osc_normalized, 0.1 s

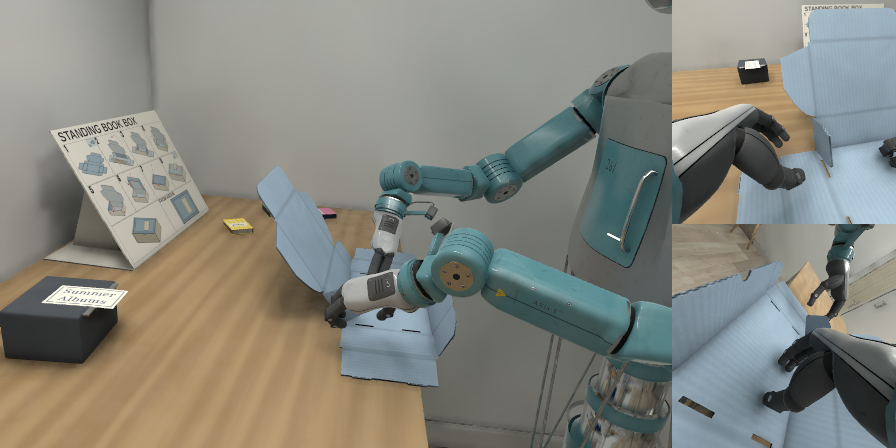R 531 -41 19, 18 -1 -98, 14 99 1, 47, tips 15 16 125, 21 78 125, 4 77 126. L 562 175 59, 3 -61 -79, -99 -14 7, 48, tips 15 -15 124, 21 -78 125, 4 -78 125. Base. Camera 601 870 439, 2 -95 -32, -100 -5 8

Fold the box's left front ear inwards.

[0.000, 0.000, 0.000, 0.000, 0.000, 0.000, 0.03, 0.000, 0.000, 0.000, 0.003, -0.006, 0.000, 0.000, 0.000, 0.000, -0.078, 0.056, 0.028, 0.074, -0.051, -0.069, 0.01, 0.000, 0.000, 0.000, 0.000, 0.000, 0.000, 0.000, 0.000, 0.000, 0.000, 0.000, 0.000]
